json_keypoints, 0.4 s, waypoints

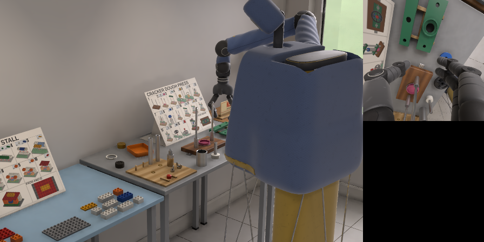R 692 -371 871, -4 1 -100, -90 -44 3, 63, tips 0 -43 177, 15 42 178, -15 42 178. Base. Camera -1339 1729 1815, 71 -63 -32, -66 -75 0
{"arm": {"points": [696.7, -371.3, 990.7, 729.4, -352.4, 869.5, 655.3, -388.8, 872.0], "thumb": [0.0, -43.4, 176.6], "index": [15.2, 41.9, 177.9], "middle": [-15.2, 41.5, 178.1]}, "base": [0.0, 0.0, 0.000]}

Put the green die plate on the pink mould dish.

{"arm": {"points": [719.7, -464.4, 948.7, 753.9, -450.1, 827.3, 676.4, -480.0, 830.4], "thumb": [0.0, -43.2, 176.6], "index": [15.2, 42.4, 177.9], "middle": [-15.2, 41.9, 178.2]}}
